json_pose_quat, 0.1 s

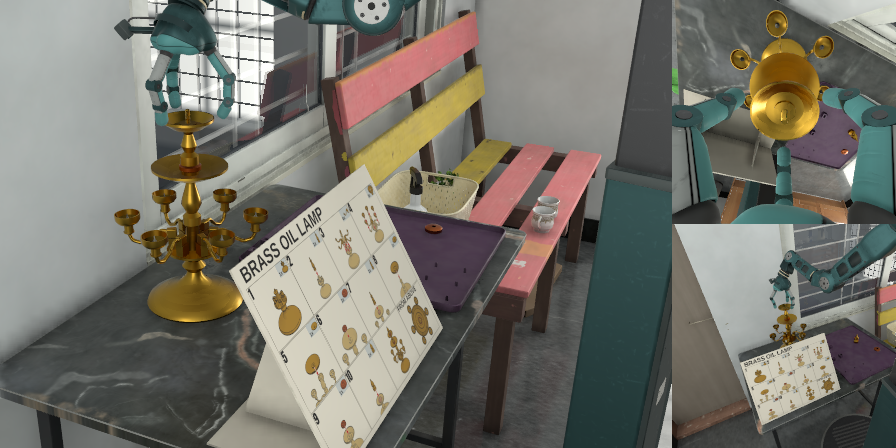R 553 272 342, 0 0 -100, 2 -100 0, 94, tips 0 -56 153, 48 28 153, -48 28 153. Base. Camera -355 1245 718, 49 -77 -40, -84 -55 3
{"arm": {"position": [0.553, 0.272, 0.342], "rotation": [0.000, 1.000, 0.012, 0.000], "gripper": 0.094, "thumb": [0.000, -0.056, 0.153], "index": [0.048, 0.028, 0.153], "middle": [-0.048, 0.028, 0.153]}, "base": [0.000, 0.000, 0.000]}

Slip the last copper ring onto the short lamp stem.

{"arm": {"position": [0.550, 0.266, 0.348], "rotation": [-0.004, 1.000, 0.025, 0.000], "gripper": 0.087, "thumb": [0.000, -0.050, 0.153], "index": [0.043, 0.025, 0.153], "middle": [-0.043, 0.025, 0.153]}}
